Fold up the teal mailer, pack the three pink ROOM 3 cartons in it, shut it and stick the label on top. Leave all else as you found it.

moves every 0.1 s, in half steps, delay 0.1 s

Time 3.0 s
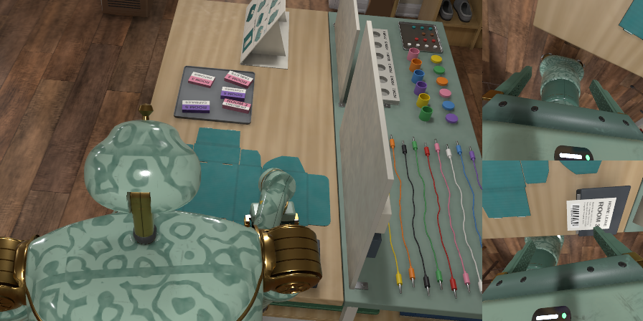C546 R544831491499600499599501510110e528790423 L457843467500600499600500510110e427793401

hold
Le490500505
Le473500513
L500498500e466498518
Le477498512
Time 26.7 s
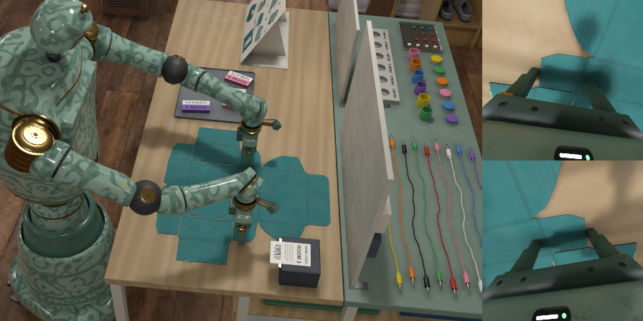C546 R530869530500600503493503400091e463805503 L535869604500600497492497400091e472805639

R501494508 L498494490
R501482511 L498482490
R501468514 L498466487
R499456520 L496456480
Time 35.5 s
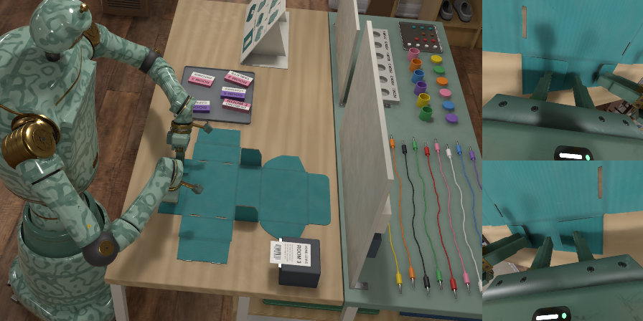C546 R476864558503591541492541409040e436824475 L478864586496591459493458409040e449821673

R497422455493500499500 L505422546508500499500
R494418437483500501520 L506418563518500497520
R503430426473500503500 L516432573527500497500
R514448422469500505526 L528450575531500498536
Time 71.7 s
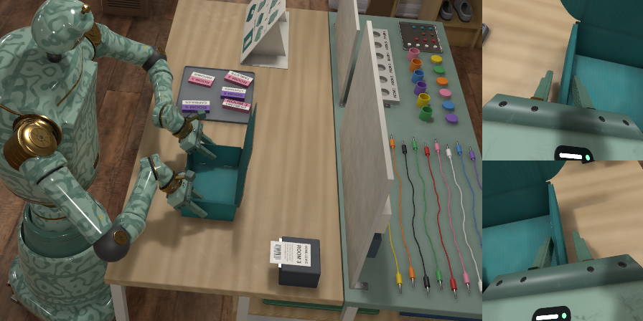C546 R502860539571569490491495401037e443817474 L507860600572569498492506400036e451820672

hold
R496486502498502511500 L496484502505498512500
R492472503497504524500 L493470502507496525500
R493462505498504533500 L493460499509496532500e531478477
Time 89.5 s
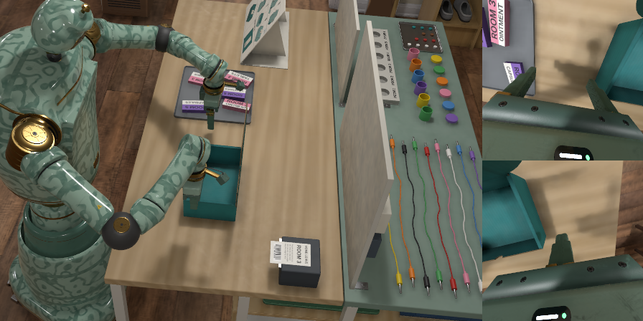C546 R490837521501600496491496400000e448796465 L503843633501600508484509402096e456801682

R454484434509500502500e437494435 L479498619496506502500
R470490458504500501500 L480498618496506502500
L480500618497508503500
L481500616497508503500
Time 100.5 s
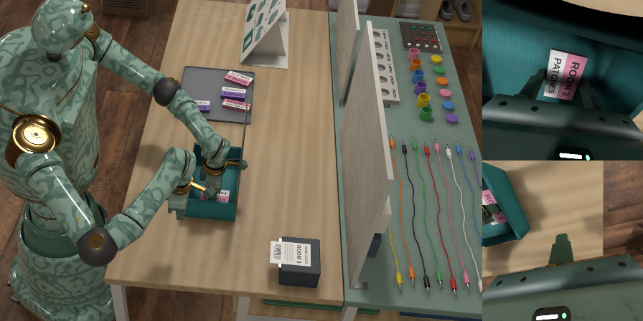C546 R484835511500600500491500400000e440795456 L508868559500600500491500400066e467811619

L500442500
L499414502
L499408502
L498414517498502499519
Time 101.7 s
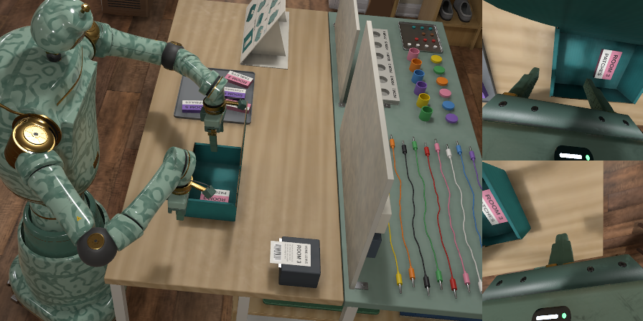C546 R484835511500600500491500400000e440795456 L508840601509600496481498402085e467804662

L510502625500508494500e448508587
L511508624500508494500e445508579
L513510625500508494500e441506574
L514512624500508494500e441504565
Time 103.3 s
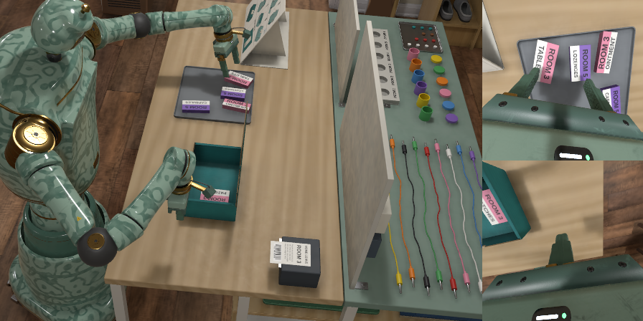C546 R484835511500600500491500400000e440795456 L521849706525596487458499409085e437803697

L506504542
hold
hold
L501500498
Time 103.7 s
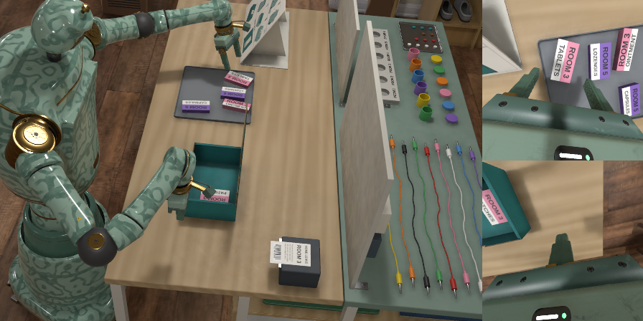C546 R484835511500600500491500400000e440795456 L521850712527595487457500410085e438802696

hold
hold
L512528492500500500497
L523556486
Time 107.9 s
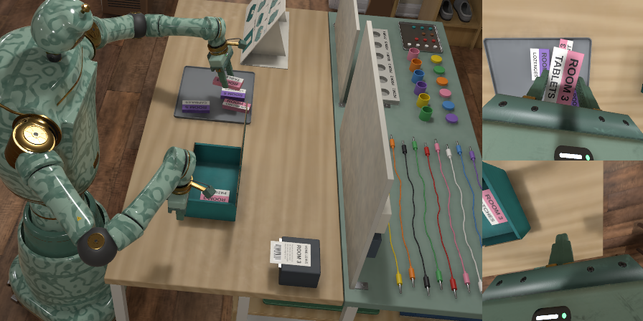C546 R484835511500600500491500400000e440795456 L516841668528596492471501404051e434803698

L484494372497486500500
L485496371497486500500e550526448
L487498372498488499500e555526439
L486498373500488500500e558520434
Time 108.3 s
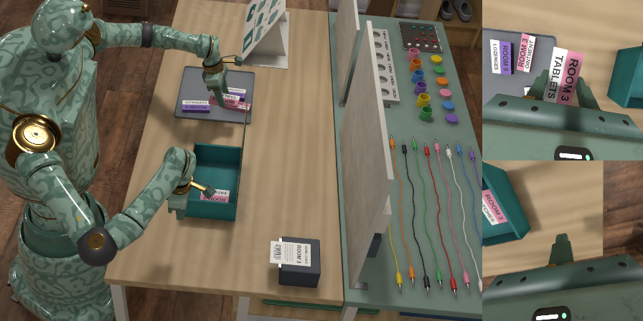C546 R484835511500600500491500400000e440795456 L513840641528596494481500402051e443807690

L486498373499488502500
L487500372497488500500
L488504373497490500500
L492506372e550512403
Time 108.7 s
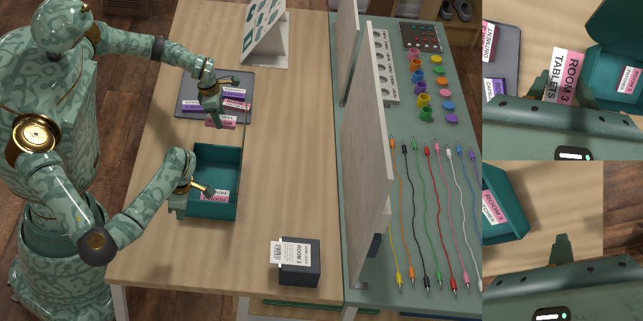C546 R484835511500600500491500400000e440795456 L511840614528596497489500401051e456810675

L494508373e542512396
L492510372e535510395
L493510380e527504399
L495506427e513502437
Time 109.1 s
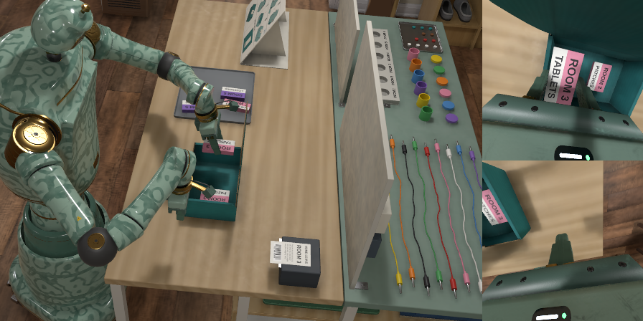C546 R484835511500600500491500400000e440795456 L510843583528596498491500400051e467812648

L498500475
hold
hold
L499526502
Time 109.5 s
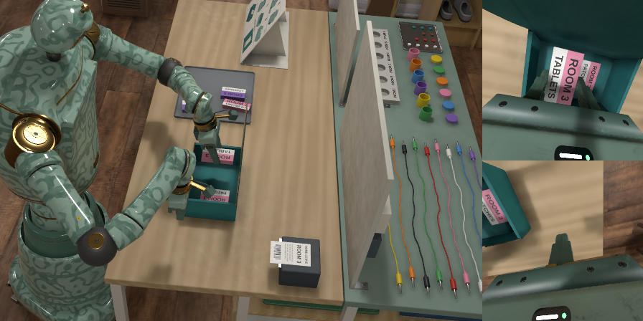C546 R484835512500600500491500400000e440795456 L510843580528596497491500400051e467812645

L499552502500500497500
L497568503
L499574502
L500572500
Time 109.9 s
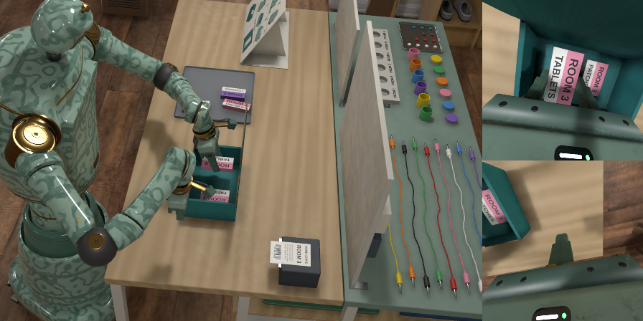C546 R484835511500600500491500400000e440795456 L509856580529596497491500400051e462819645

L500562500500500500500
L499546502
L499532502
L498516499
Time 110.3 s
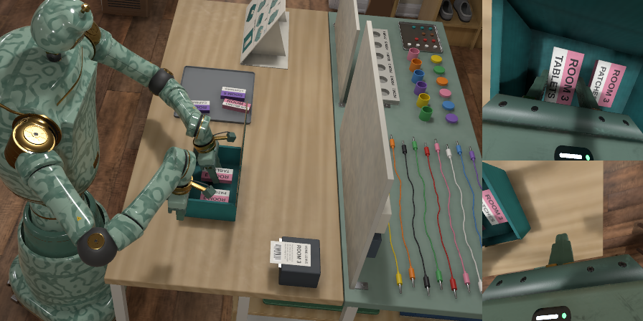C546 R484835511500600500491500400000e440795456 L509867581529596497491500400051e460823645

hold
hold
hold
L499500502500498500509
hold
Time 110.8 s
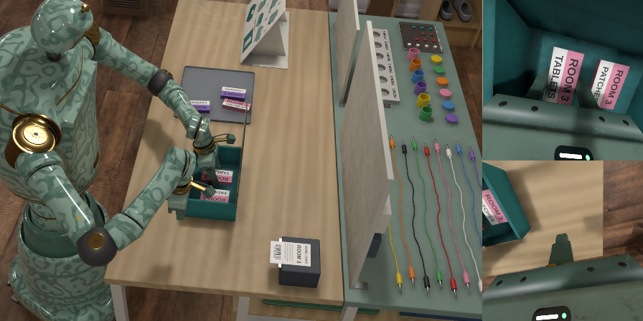C546 R484835511500600500491500400000e440795456 L509868580529596497491500400056e459823645

L500500500500500500500
hold
L500472500
L499428502
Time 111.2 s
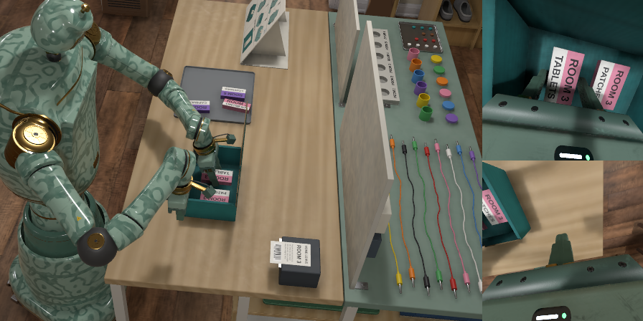C546 R484835511500600500491500400000e440795456 L509868580529596497491500400060e459824645

L498398509500502503500
L496392520502506510500
L499408544504508517510
L502434574504510517500
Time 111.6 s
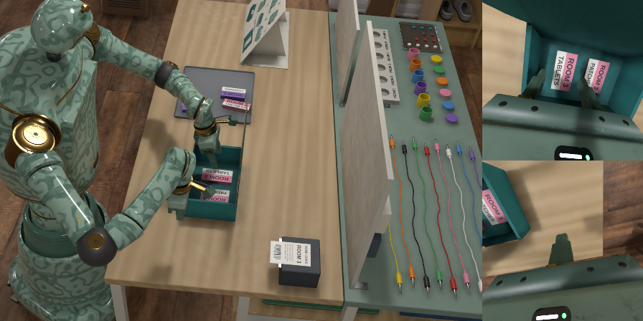C546 R484835511500600500491500400000e440795456 L509845585524597497487500401065e466813649

L506462600504510517500
L510486617504508514500e483482581
L514498624502506513500e473492577
L514504627502506513500e468494573
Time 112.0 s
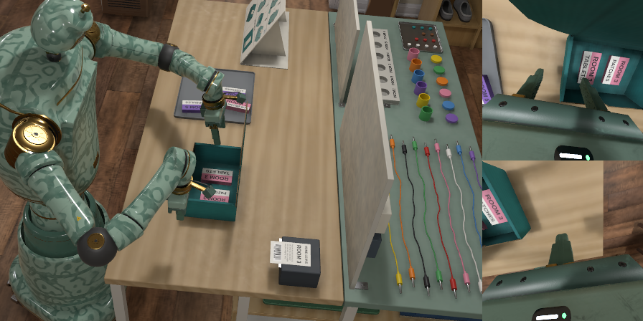C546 R484835511500600500491500400000e440795456 L511841605515599498482500402070e465808661

L517508624504506511500e467494562
L524514622503504508500e469498550
L528520617502502507500e472502539
L531524617503502505500e477502530
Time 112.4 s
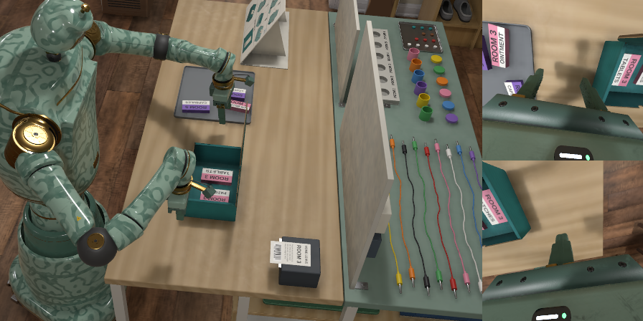C546 R484835511500600500491500400000e440795456 L516844634506600498478500402070e456808676

L534524617503504505500e482502521
L534524617503504505500
L534524617503502505500
L532524618502502504500
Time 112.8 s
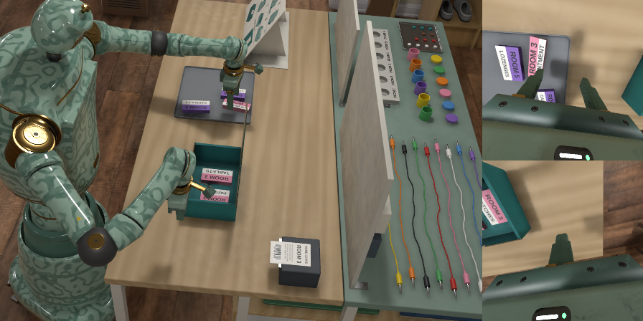C546 R484835511500600500491500400000e440795456 L523849659502600499475500403070e454807680

L525520590502502504500
L512510545
hold
hold
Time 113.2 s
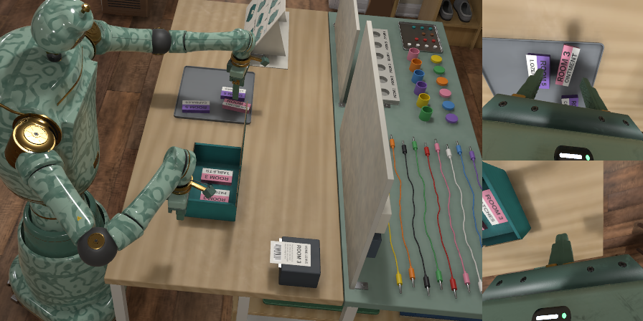C546 R484835511500600500491500400000e440795456 L526852671499600499474499403070e455806679

L498498499501500498500
hold
hold
L500526494500500500497
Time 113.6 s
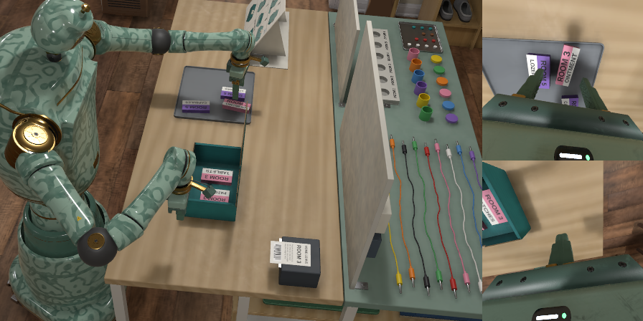C546 R484835511500600500491500400000e440795456 L526851671500600500474500403070e455806680

L499554489500500500496
L499560489500500500497
L500548494
L498540499501500498497
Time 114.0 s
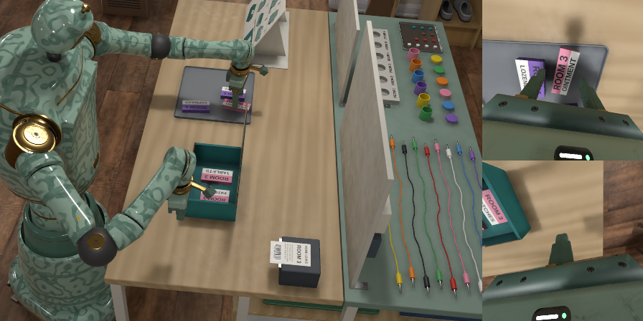C546 R484835511500600500491500400000e440795456 L526863669500600500474500403064e454811677

L498534499
L498522499500500500497
L498522499
L498522499496500502497
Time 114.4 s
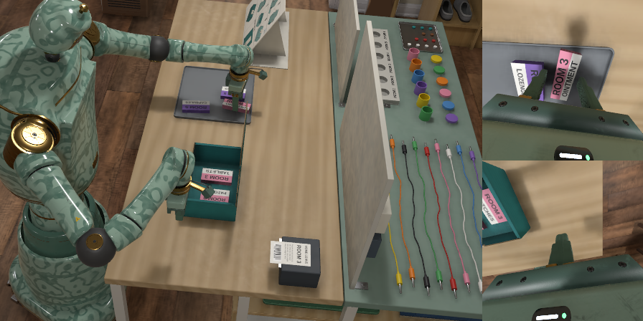C546 R484835511500600500491500400000e440795456 L526865670501600503474503403058e454811676

hold
L498522496493500502497
hold
L497522495493500502497
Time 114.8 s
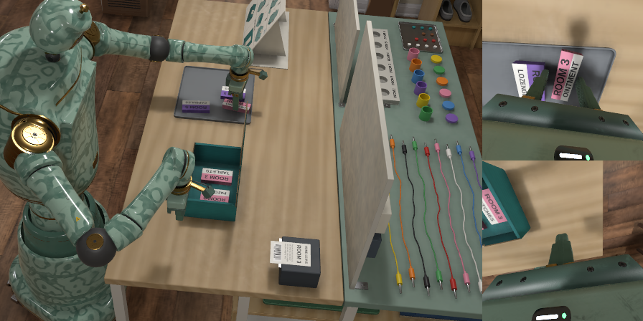C546 R484835511500600500491500400000e440795456 L526865670501600504475504403052e454812676

hold
L497522497493500502497
hold
L500504503494500500497
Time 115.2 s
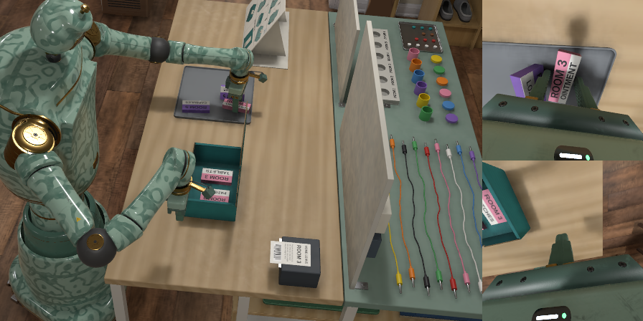C546 R484835512500600500491500400000e440795456 L526868669500600502474502403046e454813675

L497494500
L498494499498500499497
hold
L500500500500500500497
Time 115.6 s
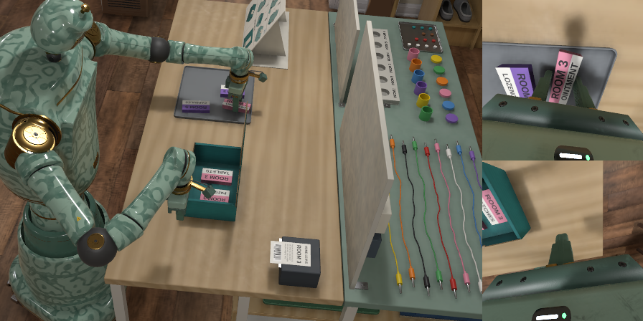C546 R484835511500600500491500400000e440795456 L526868669501600500475500403040e453812676

hold
L498498499500502500497
hold
L499500502500500500500
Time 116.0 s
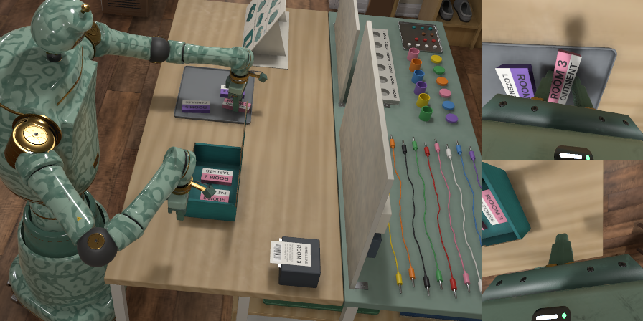C546 R484835511500600500491500400000e440795456 L526868669500600500474500403035e453812676

L499500502500500500497
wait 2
L500470500
L500440500
L498426499
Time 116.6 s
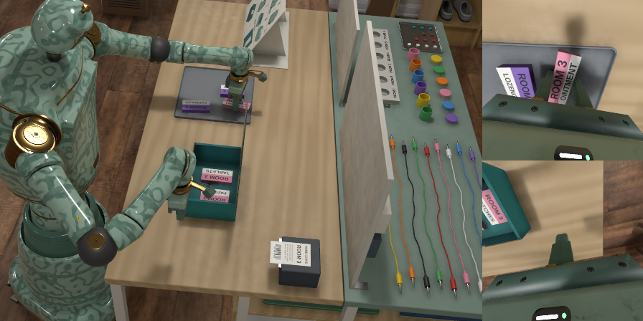C546 R484835511500600500491500400000e440795456 L526864669500600500474500403035e454810677

L497428495
L493420481
L487420457500498500500
L472440423500496500500
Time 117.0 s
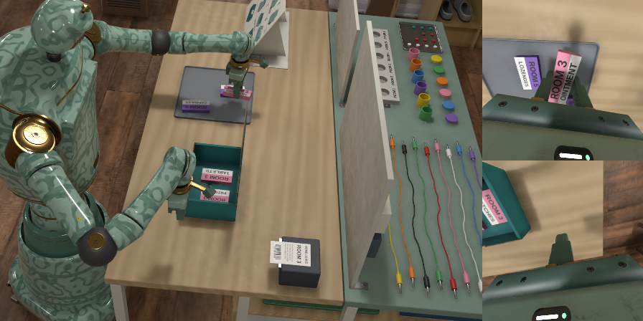C546 R484835511500600500491500400000e440795456 L525847666501600500474501403035e455805680

L456466393499496502500e504496498
L449488379499494502500e506506490
L449498379499494502500e510504482
L448502377499494502500e517502475
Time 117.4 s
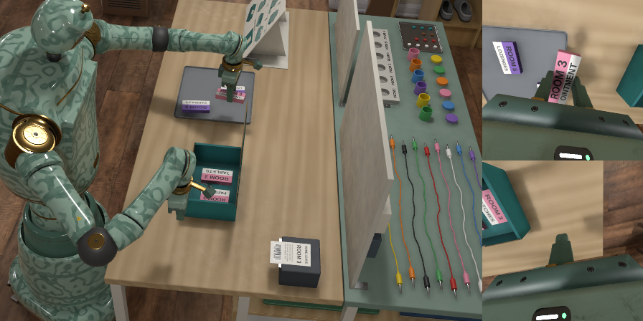C546 R484835511500600500491500400000e440795456 L517841644501600501478501403035e456804679

L447500375499494502500e523502467
L452502376499494502500e531502455
L459500374499494502500e536500444
L468500372497496500500e539500428
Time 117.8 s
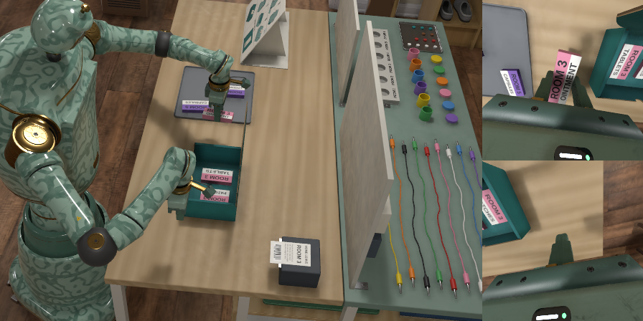C546 R484835511500600500491500400000e440795456 L507841619501600501482501402035e463804670

L478500370497496500500e539500415
L487498369499494502500e537498402
L492498369499494502500e532496393
L496500364498494499500e525496383
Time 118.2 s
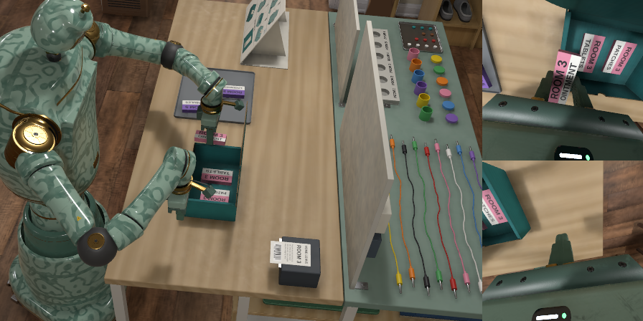C546 R484835511500600500491500400000e440795456 L503841591500600501486501401035e471804649

L500504362498494499500e514496374
L517510374498494499500e503498375
L528514392498496499500e493496383
L520510438
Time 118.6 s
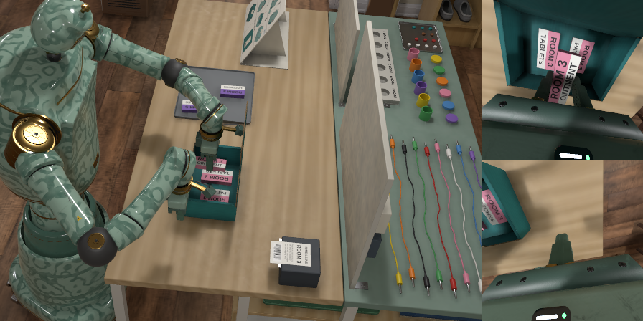C546 R484835511500600500491500400000e440795456 L505842566500600501490501401035e473803629

hold
L502500501
hold
L500506500
